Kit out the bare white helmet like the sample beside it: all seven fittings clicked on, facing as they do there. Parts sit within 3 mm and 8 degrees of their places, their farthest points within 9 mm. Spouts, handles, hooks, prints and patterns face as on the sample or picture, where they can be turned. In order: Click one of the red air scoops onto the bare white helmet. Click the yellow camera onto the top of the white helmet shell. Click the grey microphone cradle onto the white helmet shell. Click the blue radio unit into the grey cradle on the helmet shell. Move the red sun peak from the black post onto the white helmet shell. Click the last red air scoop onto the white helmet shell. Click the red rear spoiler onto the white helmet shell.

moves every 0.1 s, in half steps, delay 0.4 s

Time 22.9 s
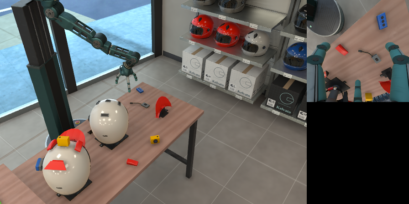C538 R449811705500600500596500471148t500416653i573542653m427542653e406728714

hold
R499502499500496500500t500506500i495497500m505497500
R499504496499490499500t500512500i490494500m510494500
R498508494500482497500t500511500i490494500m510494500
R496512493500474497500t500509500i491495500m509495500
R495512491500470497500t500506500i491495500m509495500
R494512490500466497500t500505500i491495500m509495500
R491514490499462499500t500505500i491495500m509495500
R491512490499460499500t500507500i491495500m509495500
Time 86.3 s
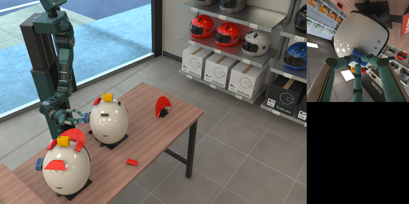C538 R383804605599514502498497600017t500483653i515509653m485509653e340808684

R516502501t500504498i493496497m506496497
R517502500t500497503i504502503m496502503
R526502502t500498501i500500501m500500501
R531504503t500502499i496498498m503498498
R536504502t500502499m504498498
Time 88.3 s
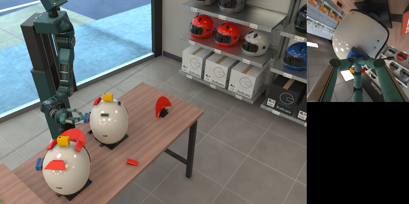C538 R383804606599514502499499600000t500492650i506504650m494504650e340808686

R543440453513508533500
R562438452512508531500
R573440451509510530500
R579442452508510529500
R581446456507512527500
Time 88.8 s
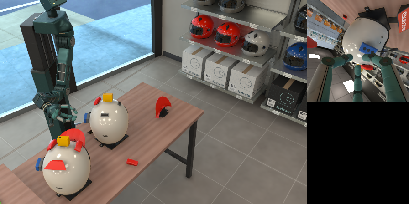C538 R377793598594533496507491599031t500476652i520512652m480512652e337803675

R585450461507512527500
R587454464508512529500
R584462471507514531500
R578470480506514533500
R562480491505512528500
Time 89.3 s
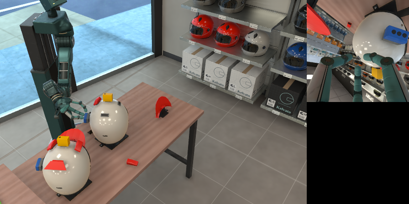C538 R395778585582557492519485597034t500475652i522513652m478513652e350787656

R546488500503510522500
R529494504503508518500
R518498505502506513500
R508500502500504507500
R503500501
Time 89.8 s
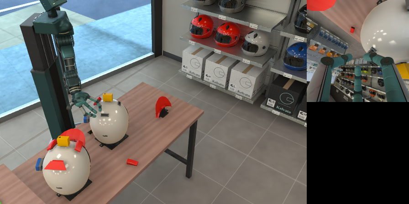C538 R416770578562578489534486593034t500475652i522513652m478513652e372768647

hold
hold
hold
B500500501
B504500508
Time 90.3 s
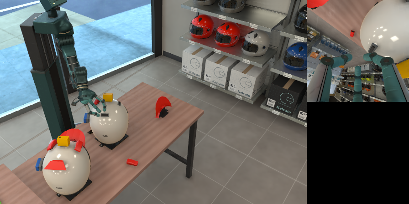C538 R421769579553584487540489591034t500475652i522513652m478513652e379764647

B510500521
R506502501 B517501537
B522501551
R509502504 B527502560
R505500504 B531502567
B533502570
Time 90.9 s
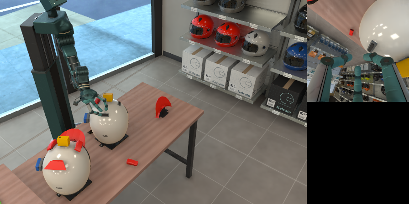C538 R425769581554583488537489592034t500475652i522513652m478513652e382764648

B533502570
B531502568
B528502562
B523501552
B518501538
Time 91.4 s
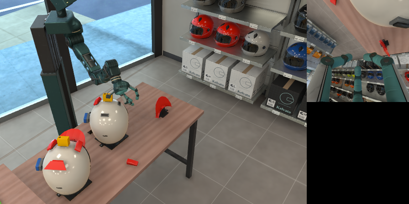C538 R471769606555584501515489598034t500475652i522513652m478513652e413765661

B511501525
R495498495 B505500511
R495498495
hold
hold
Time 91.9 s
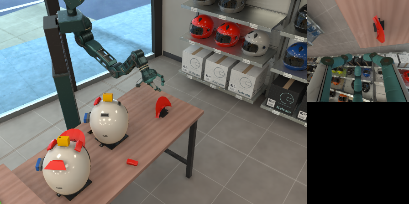C538 R507770639553584512494489599034t500475652i522513652m478513652e438765680

R500500502
hold
hold
hold
R503502506499502506500
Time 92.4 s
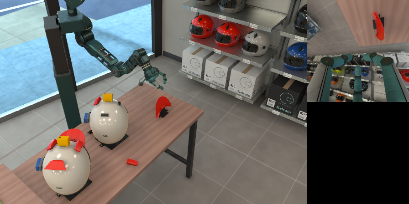C538 R509769641553584513492489599034t500475652i522513652m478513652e440764681

R510508515495506513500
R511518525494510517500
R510530535492512521500
R506550550493514525500
R499568561491516529500
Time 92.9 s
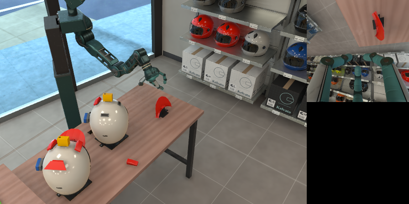C538 R509770642552585513493489599034t500475652i522513652m478513652e441764682

R494578567493514529500
R492582569493512525500
R488582568492512521500
R485580562492510519500
R486574550494508517500
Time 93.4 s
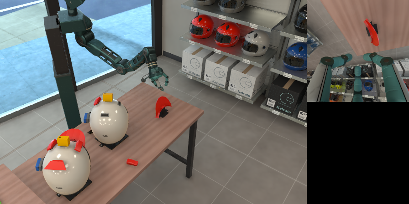C538 R510781652534594502506496600034t500475652i522513652m478513652e447767694

R490566537495506513500
R496552521497502508500
R501540508498500504500
R502522502
hold
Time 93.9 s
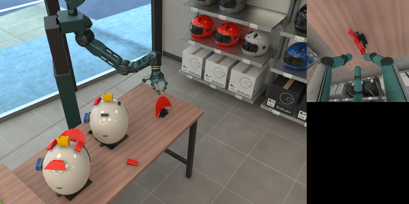C538 R507802669515599493516505599034t500475652i522513652m478513652e446778709

R500500500
hold
R500502500
R504516498
R507532493
R511548489
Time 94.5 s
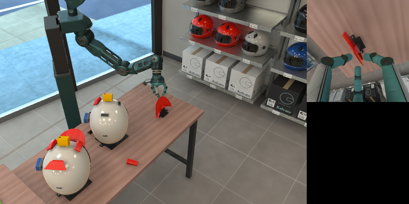C538 R506811672511599491517507598034t500475652i522513652m478513652e445782711

R513556488498502500500
R513556488
R513550490
R509538491
R505526493
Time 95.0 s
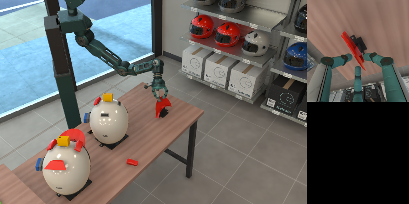C538 R508819670511599491517507598034t500475652i522513652m478513652e445782711

R504514498
hold
hold
Rt500502500i498499500m502499500
Rt500504500i496498500m504498500
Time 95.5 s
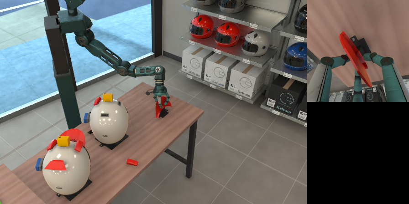C538 R511830668510599490518508598034t500475652i522513652m478513652e445781710

Rt500504500
Rt500504500i496498500m504498500
Rt500504500i496498500m504498500
Rt500504500i496498500m499500500
Rt500504500i496498500m499501500
Rt500499500i496498500
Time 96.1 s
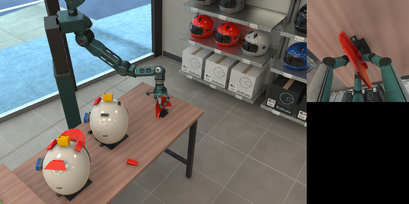C538 R511830668511599490518508598026t500479652i519511652m481511652e445781710

Ri496498500
Ri496498500
R500500500t500506498i494496497m508496497
Rt500507498i495497496
hold
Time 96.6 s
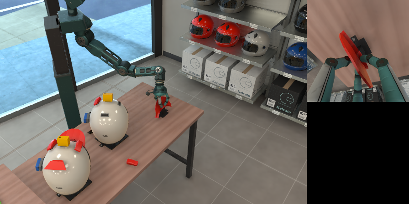C538 R511830668511599490518508598020t500482652i513508652m481511653e445781710

hold
Rt500503499i496498499
Rt500503499
hold
hold
R498488502
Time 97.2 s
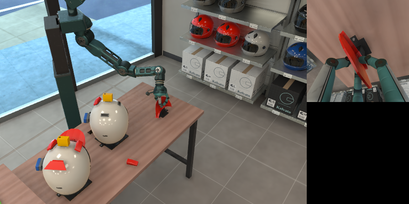C538 R511830668511599490518508598010t500486651i509505651m487508651e445781710

R495472505
R491452507t500504498i495497497m504498498
R483438512496502500500t500505498i494496496m505497498
R471424513488506497500t500506498i493496496m506496497
R459420513481510496500t500506497i492495495m507496496
R447428510475516495500t500507497i490494494m508496496
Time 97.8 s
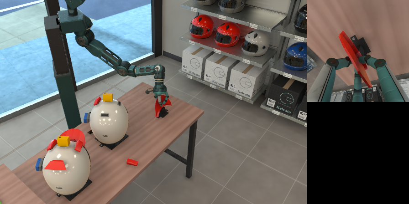C538 R510826668511599490518508598010t500486651i509505651m487507651e445781711

R438442507473520491500t500508497i489494494m508495496
R432452508471522489500t500508496i488493493m509495495
R428458508471524489500t500509496i487492492m509495495
R427464509471524489500t500509495i485492491m509495494
R426466507471524489500t500510495i484491490m510494494
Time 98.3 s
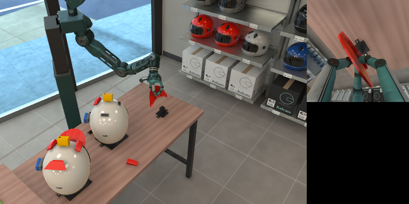C538 R500807671513596474528522594006t500488651i509505651m489506650e442787715

R424470503471524489500t500510494i483490489m511494493
R422472501471524489500t500511494i482490488m512493492
R423476497471524489500i481489488m512493492
R424482491471524489500t500511493i480489486m513493491
R423488481471524489500t500512493i479488486m514492491
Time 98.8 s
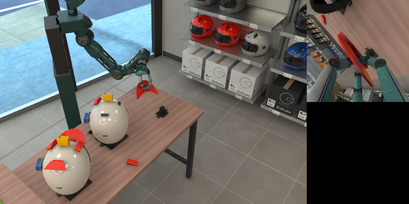C538 R480796672515583447550540577004t500490650i510506651m492505649e432797723

R423490477472526487500i478487485m514492490
R422492473474526487500t500513492i477487483m515491489
R422492473474526487500i476486482m516491488
R424492473472524487500t500514492
R424492471472524487500t500514491i474485480m517490487
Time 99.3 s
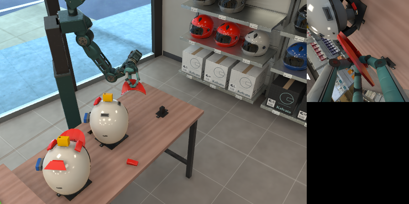C538 R459790669509564424569551552002t500492649i510506652m493504648e419806727

R430494470477520489500t500515490m518490486
R440498471481516490500i473484479
R458504471485512494500
R474508471492508497500
R488508481
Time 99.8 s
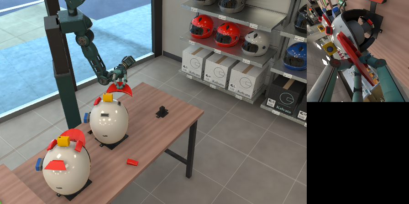C538 R438788661498544410584550522001t500493649i510506652m493504648e405812727

R497504494
hold
hold
R499502490502500498500
R498506480505500493500
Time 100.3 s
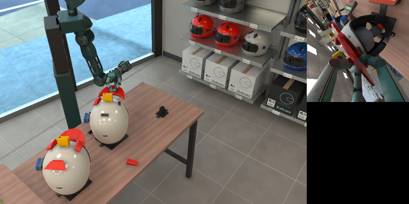C538 R430789654493535407587547511001t500493649i510506652m493504648e397814726

R497508474507498491500
R499508474507498491500
R497508476505500493500
R498508480
R500506486
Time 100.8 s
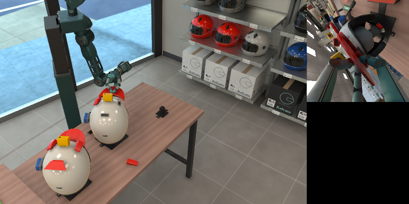C538 R430790651494538408589544512001t500493649i510506652m493504648e398814725

R499504490
R499504492
R499504492
hold
R500502498
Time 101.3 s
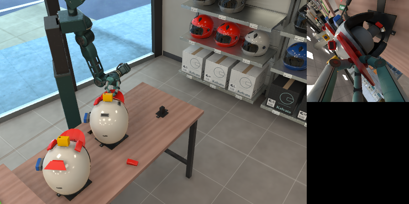C538 R429792646496541409590541514001t500493649i510506652m493504648e398813723

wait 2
R499504492
R499506488
R500510482
R499512478
R499514474t500512493i476486482m515491489
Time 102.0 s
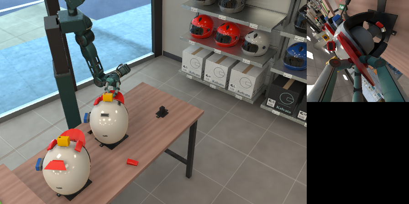C538 R429793645496541409590541514001t500493649i510506652m493504648e398813723

R499516470t500508495i480489487m511494493
R499516470t500504498i485491492m506497497
R499516470t500500501i490494496m501500500
Rt500497502i494496498m497502502
hold
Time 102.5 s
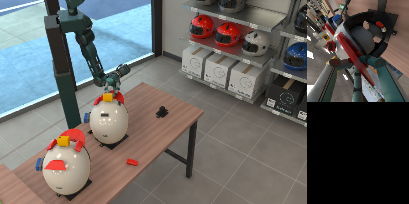C538 R429793644496540409590540514001t500493649i510506651m493504648e398813722

R499514472
R500508482
R499502492
R500498500
R501496506
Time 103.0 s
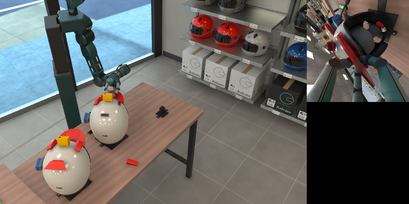C538 R429793644496541409590541514004t500491649i510506650m491505649e398813722

Rt500501500i493496496m501499499
Rt500503499i490494495m503498499
Ri489494494m504497498
R500498504t500504498i488493493m505497498
Rt500505497i487492492m505497497
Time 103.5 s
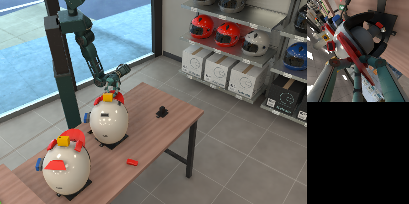C538 R429793645496541409590541514005t500490650i511506652m490506649e398813723

R500498502
R500498500t500498500i494496496m499501500
Rt500485502i507504499m488507503
Rt500477503i516509500m480511504
R500498504t500480502i518510500m482511503
R502498514i513507501
R503496528i505503501
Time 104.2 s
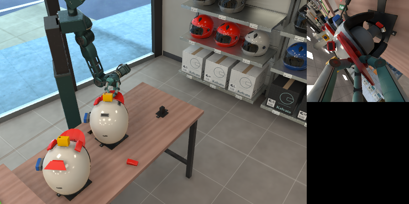C538 R429793645496541409590541514003t500491650i510506652m493504648e398813723

R509488545500498500500
R517480558t500497500i502501500m497502500
R530468565497498494500t500495500i504502500m495503500
R546456567497496490500
R560446563498494486500
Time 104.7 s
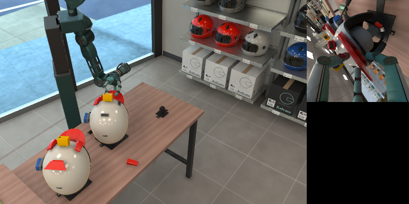C538 R430792648496541409590541514047t500468652i528516652m473516652e398813724

R569440558500492484500
R577438553500490482500
R578440549500488482500
R580444547500484482500
R582448547500484484500
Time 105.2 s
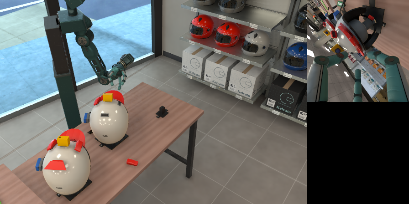C538 R439782665502539408592535517057t500463652i532518653m468519652e408811727

R586450548500482484500
R586452548498482484500
R586456550498480484500
R587460552498480486500
R587464556500478486500
